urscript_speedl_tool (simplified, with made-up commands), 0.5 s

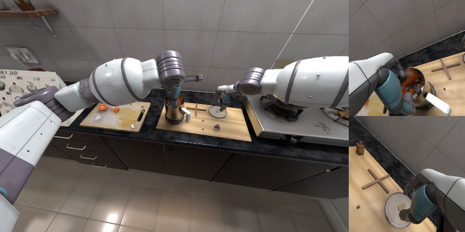R 273 471 532, 0 100 0, -18 0 98, 46, tips 21 25 153, 34 91 154, 9 91 155. L -7 388 471, 1 100 0, 15 0 -99, 30, tips 24 -23 136, 24 -93 136, 8 -54 91. Base. Head 10 47. Camera 546, 0 73 68, 100 0 0

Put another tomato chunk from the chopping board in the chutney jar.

right: speedl(in_tool([0.000, 0.000, 0.000, 0.00, 0.00, 0.00]), a=5)
right: rq_move(155)
right: set_thumb([0.000, 0.000, 0.000])
right: set_index([0.000, 0.000, 0.000])
right: set_middle([0.000, 0.000, 0.000])
left: speedl(in_tool([-0.037, -0.012, -0.038, 0.00, 0.00, 0.02]), a=5)
left: rq_move(189)
left: set_thumb([0.000, 0.000, 0.000])
left: set_index([0.000, 0.000, 0.000])
left: set_middle([0.000, -0.001, 0.003])
set_base([0.000, 0.000, 0.000])
set_head([0.00, 0.00])
